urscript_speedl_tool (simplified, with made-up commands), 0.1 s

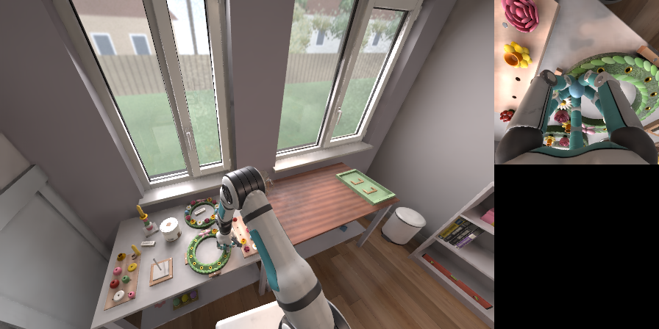R -114 919 505, -1 100 1, -100 -1 5, 19, tips 0 -18 146, 18 -6 147, 11 14 146, -10 13 145, -16 -6 145. Camera 965, 0 57 82, 100 0 0

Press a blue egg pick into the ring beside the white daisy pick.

speedl(in_tool([-0.006, 0.003, -0.038, 0.00, 0.00, 0.00]), a=5)
rq_move(245)
set_thumb([0.000, -0.085, 0.050])
set_index([0.125, -0.040, 0.090])
set_middle([0.079, 0.101, 0.080])
set_ring([-0.071, 0.096, 0.076])
set_little([-0.107, -0.040, 0.071])
